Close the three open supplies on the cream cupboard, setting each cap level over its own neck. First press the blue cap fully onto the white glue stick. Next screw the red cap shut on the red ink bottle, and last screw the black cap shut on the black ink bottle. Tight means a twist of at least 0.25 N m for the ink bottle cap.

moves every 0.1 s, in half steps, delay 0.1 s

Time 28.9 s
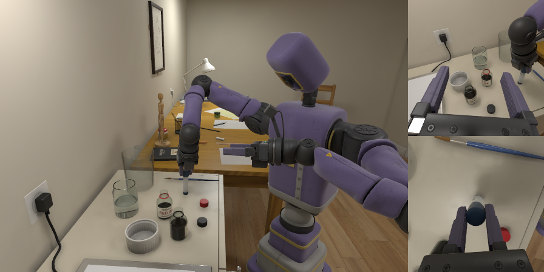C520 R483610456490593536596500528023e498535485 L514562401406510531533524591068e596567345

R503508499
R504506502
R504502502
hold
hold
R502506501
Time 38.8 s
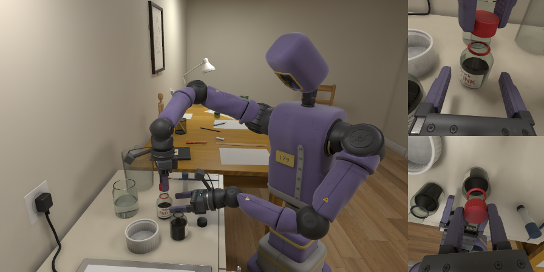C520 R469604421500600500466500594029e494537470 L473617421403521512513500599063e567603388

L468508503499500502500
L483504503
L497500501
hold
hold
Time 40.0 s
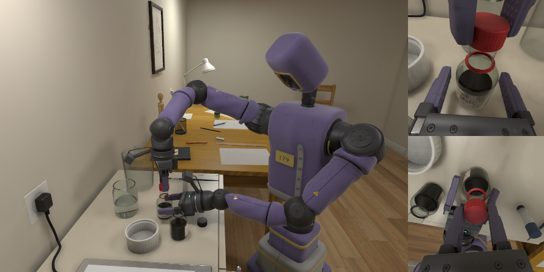C520 R469603421500600500466500594029e494537469 L467619422403520512513500599061e564602392

L504498500500500500460
L504498500500500500460
L504498500500500500490
L504498500500500500490
L504498500500500500490
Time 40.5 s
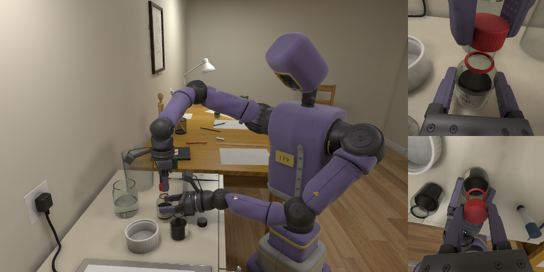C520 R469603421500600500466500594029e494537469 L467619422403520512513500599049e564602392

hold
hold
hold
hold
R502502501
R502506501503500499500
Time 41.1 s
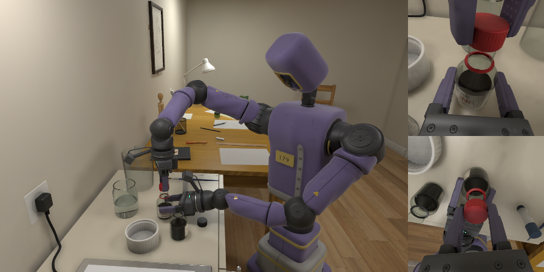C520 R469604421500600500466500594029e494538469 L467619422403520512513500599049e564602392

R502506501
hold
hold
hold
R504504500
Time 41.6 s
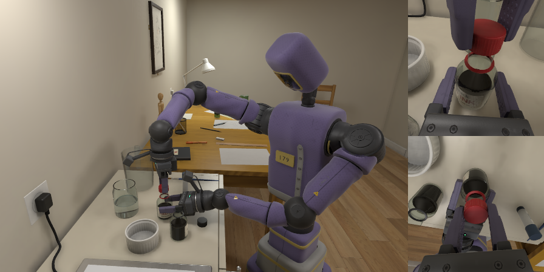C520 R469605421500600501466499594029e493538469 L467619422403520512513500599049e564602392

R506510501497500501500
R506508501
hold
hold
hold
R502504501
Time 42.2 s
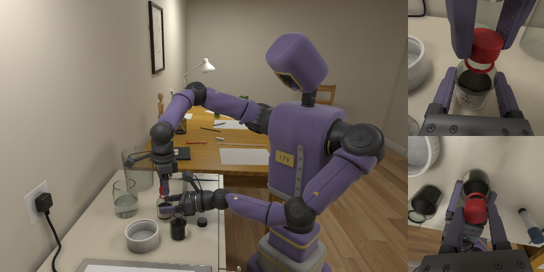C520 R469607421500600500466500594029e493539469 L467619422403520512513500599049e564602392

R502510501500506500500
R504508500500530500500
R504502500500560500500
R504502500500582500500
R504502500500596500500
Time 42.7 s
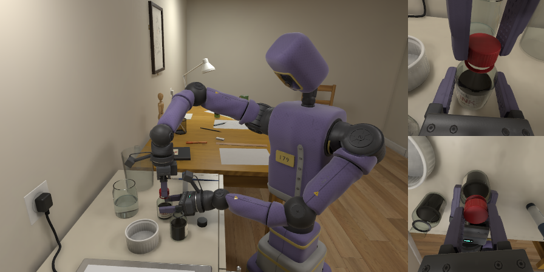C520 R469608421500600500497500600029e493538468 L467619422403520512513500599049e564602392

R504502500500602500500
R504502500500604500500
R504502500500602500500 L502498501
R504500500500602500500e499502493
R504502500500604500500
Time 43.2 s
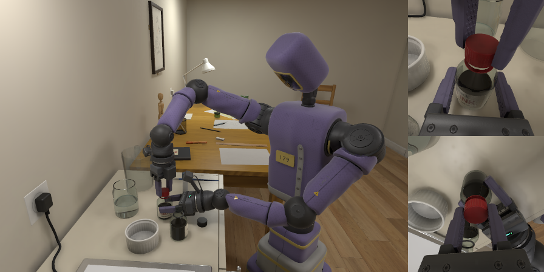C520 R469608421500600500580500560029e494536466 L467619422403520512513500599049e564602392

R504502500498604499500e497506497
R504502500500602500500
R504500500500604500500e497506497
R504502500500604500500
R504502500498602499500e497508497
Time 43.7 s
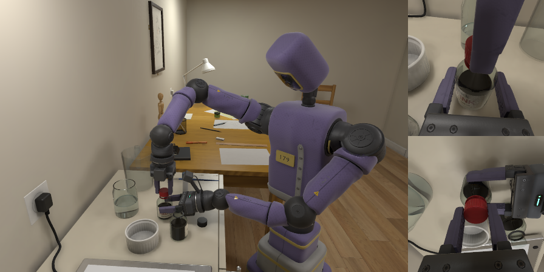C520 R469608421500600500594500467029e494536465 L467619422403520512513500599049e564602392

R504502500500602500500
R504502500500604500500e498506495
R504502500500604500500
R504502500498602499500e496508498
R504502500500602500500
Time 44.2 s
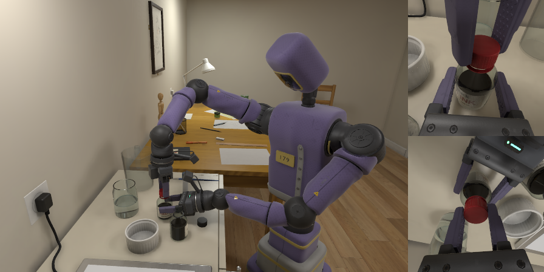C520 R469609421500600500525500403029e494536466 L467619422403520512512500599049e564602392

R504502500500604500500e499504493
R504502500498604499500e496508498
R504502500498604499500
R504502500500604500500e496508494
R504502500500600500500
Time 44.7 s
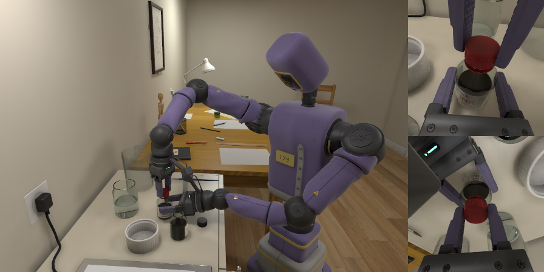C520 R469609421500600500434500425029e494536465 L467619422403520512512500599049e564602392

R504502500498590499500e497506497
R504500500500574500500
R504500500500546500500e497508497
hold
hold
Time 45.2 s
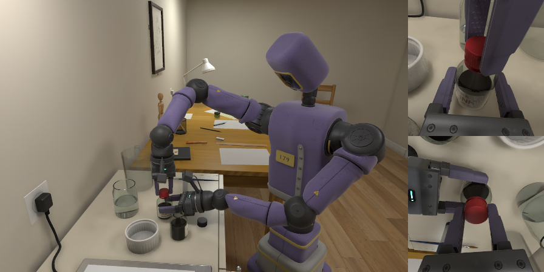C520 R469609421500600500403500477030e494536466 L467619422403520514515500599049e563602391

hold
R503500499498506499523 L503498499500496500514
hold
hold
R504498500
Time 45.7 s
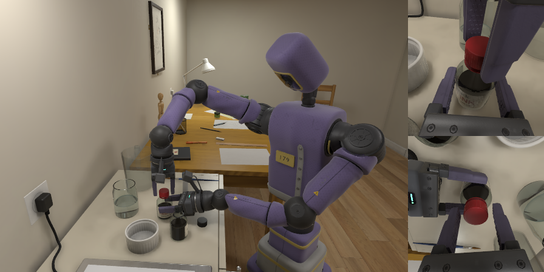C520 R469609421500600500402500479052e494536466 L467619422403520514514500599062e563602392

hold
hold
R504494502500486500500 L519492497
R504490502500460500500 L546484494501502503500
R504484500499434502500 L575476489500504504500e551524455
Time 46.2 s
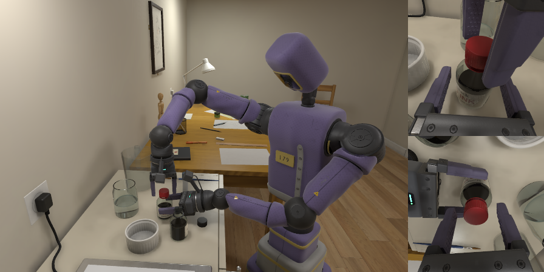C520 R469608421500600499404500471052e494536466 L469618422403520513513500599063e567603388

R506480501499414502500 L593470488501504507500e567524448
R506480501502406501500 L599468483501504507500e571516444
R507482499502402501500 L598470471501506507500
R510484498500400500500 L587476451500506509500
R512486499500400500500 L575484430500506509500
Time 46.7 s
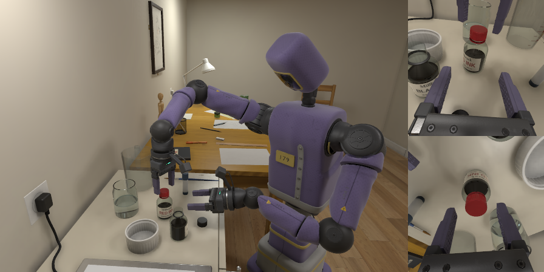C520 R470604421500600500459500409052e494537469 L495610416403514517518500598063e588607372

R513488499500402500500 L564488419501506507500
R514490498500400500500 L561488416501504507500
R517492497500400500500 L552490427501504507500
R519494495500400500500 L539492445
R521496496500400500500 L526494466
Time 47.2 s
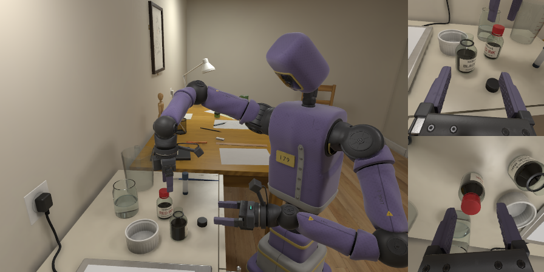C520 R473601420500600500551500414052e494538471 L511607395403508522522500598063e609600361

R523496497500400500500 L513498486499500502500
R524498495499400502500
R522498494499402502500
R524498495500402500500
R524500495500400500500e495512496 L503498499
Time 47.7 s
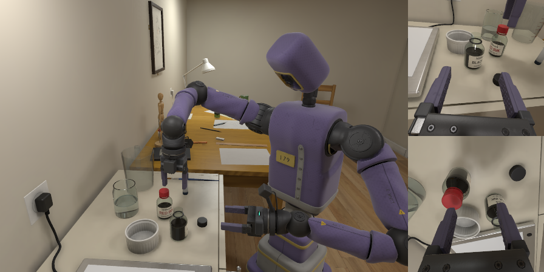C520 R479601418500600500600500493052e493539472 L513607392403508522522500598063e611599360

R524500495500400500500e495512496
R522500494500400500500e496510494
R522500494500400500500e500498491
R522502494500402500500e501492487
R521504496500402500500
